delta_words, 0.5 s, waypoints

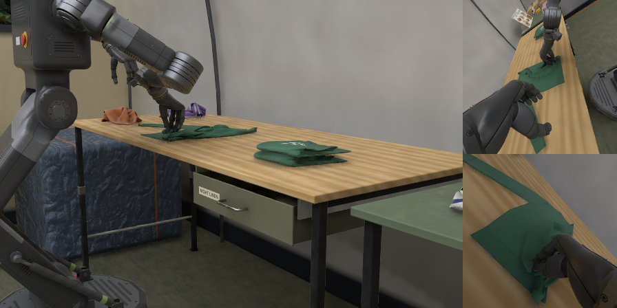R -220 247 1870, 0 100 0, 66 0 75, 0, tips 16 40 125, 22 52 126, 7 52 126, -12 47 122, -27 49 110. L -432 83 2106, 0 100 0, -86 1 51, 55, tips 15 -11 124, 21 -82 125, 4 -82 125, -12 -82 121, -28 -84 109. Base. Camera 1062, 0 18 98, 100 0 0

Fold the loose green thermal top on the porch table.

R left 3 down 5 near 2 open 40t500477499i499522499m497522499r499525500l499526500 L right 0 open 1t500500500i500500500m500500500r500500500l500500500 B500500500
